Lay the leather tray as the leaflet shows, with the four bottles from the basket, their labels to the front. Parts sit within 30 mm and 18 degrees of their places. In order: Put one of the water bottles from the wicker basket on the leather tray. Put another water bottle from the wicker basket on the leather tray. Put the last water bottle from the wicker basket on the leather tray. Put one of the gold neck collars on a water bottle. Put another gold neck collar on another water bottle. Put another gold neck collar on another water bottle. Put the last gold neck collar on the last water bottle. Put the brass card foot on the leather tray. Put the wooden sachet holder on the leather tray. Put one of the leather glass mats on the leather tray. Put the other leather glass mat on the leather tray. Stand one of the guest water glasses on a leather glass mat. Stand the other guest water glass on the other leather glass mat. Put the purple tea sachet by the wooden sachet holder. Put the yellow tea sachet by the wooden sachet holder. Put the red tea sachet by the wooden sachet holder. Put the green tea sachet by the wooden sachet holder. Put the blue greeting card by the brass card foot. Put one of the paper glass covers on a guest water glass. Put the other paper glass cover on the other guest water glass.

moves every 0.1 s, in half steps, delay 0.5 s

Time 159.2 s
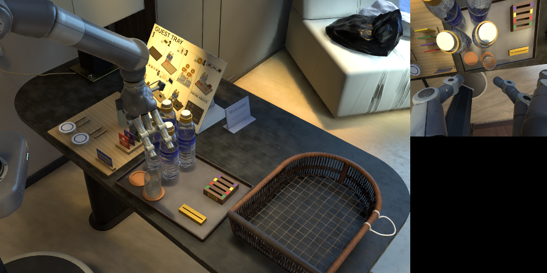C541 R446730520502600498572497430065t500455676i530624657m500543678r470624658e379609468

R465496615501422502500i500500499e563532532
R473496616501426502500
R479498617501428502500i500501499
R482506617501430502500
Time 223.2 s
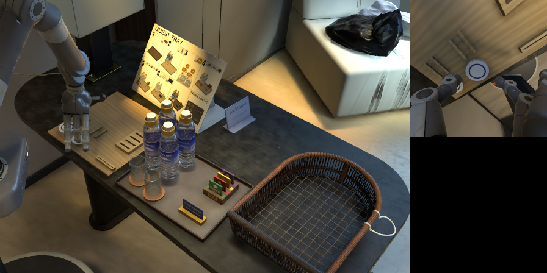C541 R383776570490599498515499401074t500450676i530624657m500547678r470621661e383626516

R502510499r500506494
R502530499
R500542500
R500538500
R502524499
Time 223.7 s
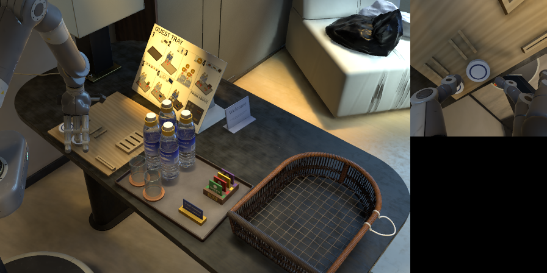C541 R383777570490599498515500401074t500450676i530624657m500547678r470618663e383626516

R500510500r500506495
R500502500
Rr500504497
Rr500502498
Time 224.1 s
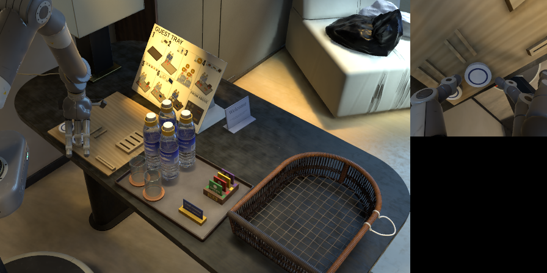C541 R383783570490599498515500401074t500450676i530624657m500547678r470619662e385630519

Rt500505500m500495500
hold
Rr500501499
Rt500505500m500495500
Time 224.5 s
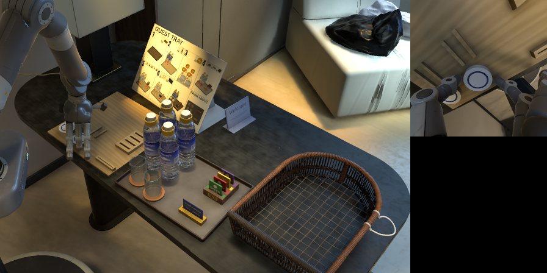C541 R384785570490599498515500401074t500450676i530624657m500548678r470623658e385632521

Rt500505500m500495500
Rt500505500m500495500
Rt500506500m500495500
Rt500502499i500499501m500496499r500499501
Rt500502499i500495504r500495504
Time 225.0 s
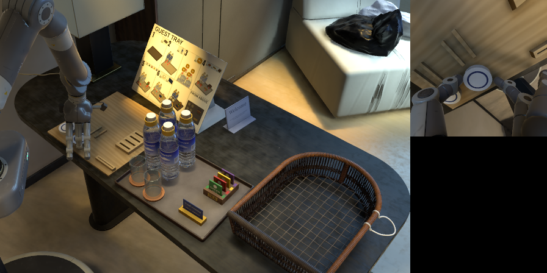C541 R384785570490599498515500401067t500454676i530624657m500544678r470624657e385632521

Ri500493506r500493506
R500488497t500503499i500492506m500496499r500493506
R502466496i500494505r500494505
R514446479
R531440448
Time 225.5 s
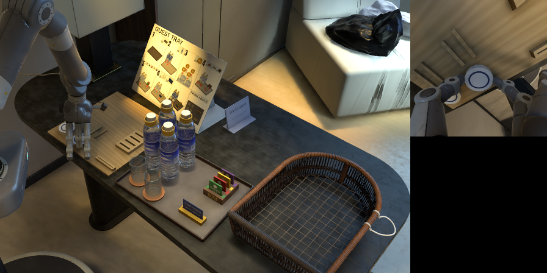C541 R384785570490599498515500401061t500457676i530623658m500541678r470623658e385632521

R547444423t500502500i500498501m500496500
R556456409e509460420
R561466402e510468421
R567472400e505474428
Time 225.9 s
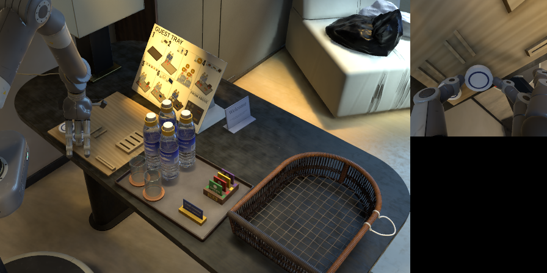C541 R385779568490599498515500401060t500458676i530615665m500541678r470616665e384627516

R571474405e504478436
R576476411497500500500e506484442
R583476418
R591474425
